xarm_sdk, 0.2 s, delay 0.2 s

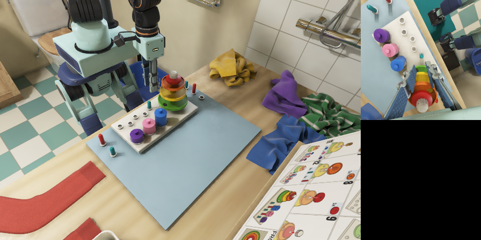R 350 22 153, 0 0 -100, -98 22 0, 28. Base. Camera 839 -351 634, -46 50 -74, 70 71 4
arm.set_servo_cartesian([349.5, 21.5, 153.4, 179.9, 0.0, -102.8])
arm.set_gripper_position(170)
base.move(0.0, 0.0, 0.0)

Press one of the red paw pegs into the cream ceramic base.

arm.set_servo_cartesian([383.9, 70.5, 226.2, 179.5, 0.0, -102.7])
base.move(-0.2, -0.1, 0.0)
